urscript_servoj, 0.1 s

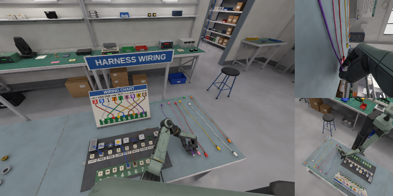R joints 105 20 82 -65 -102 21, -244 -395 828, -34 71 -61, -92 -38 8, 2, tips 18 41 148, 22 70 150, 8 54 76, -13 51 67. Torso joints 593. Base. Head -85 42. Camera 38 -84 1580, 7 -74 -67, -100 -9 0
servoj([1.8354, 0.3526, 1.4365, -1.1373, -1.7773, 0.3584])
rq_move(251)
set_thumb([0.018, 0.041, 0.148])
set_index([0.022, 0.070, 0.150])
set_middle([0.008, 0.054, 0.076])
set_ring([-0.013, 0.051, 0.067])
set_torso([0.593])
set_base([0.000, 0.000, 0.0000])
set_head([-1.4788, 0.7322])

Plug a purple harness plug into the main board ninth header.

servoj([1.8342, 0.3355, 1.6044, -1.1488, -1.7998, 0.3114])
rq_move(255)
set_thumb([0.020, 0.051, 0.146])
set_index([0.023, 0.059, 0.147])
set_ring([-0.013, 0.051, 0.068])
set_base([0.000, 0.000, -0.0002])
set_head([-1.4770, 0.7320])
